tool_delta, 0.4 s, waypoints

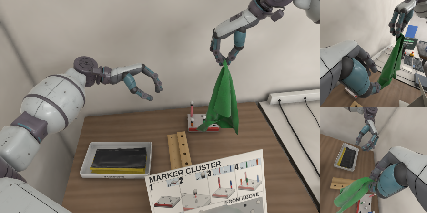R 197 415 690, 1 100 0, -95 1 32, 0, tips 22 51 152, 31 69 154, 6 67 153. L -59 523 669, 67 66 -34, -63 27 -73, 28, tips 21 -34 153, 30 -82 154, 5 -82 155. Base. Camera 931, -4 66 75, 100 6 0

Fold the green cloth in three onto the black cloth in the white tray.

R499500495500500507500t502518493i499488495m500496498 L526477513507522481501t500500500i500500500m500500500 B500500500
